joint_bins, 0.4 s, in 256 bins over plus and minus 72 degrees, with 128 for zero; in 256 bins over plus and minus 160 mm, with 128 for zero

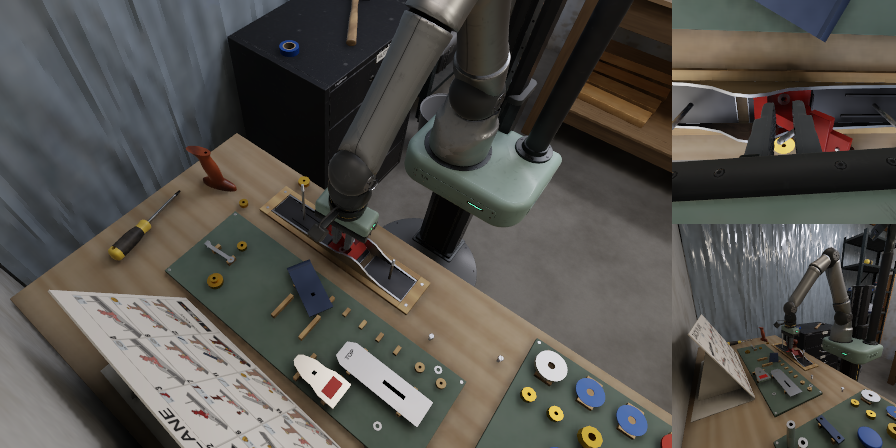R joints 3 20 -1 123 -5 38 -7, 445 -42 886, -3 -6 -100, 12 -99 6, 16. Torso joints 482. Base. Camera 846 237 1639, -46 -34 -82, -62 78 3

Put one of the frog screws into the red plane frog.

124 119 130 123 129 141 133 37 128 128 128 128
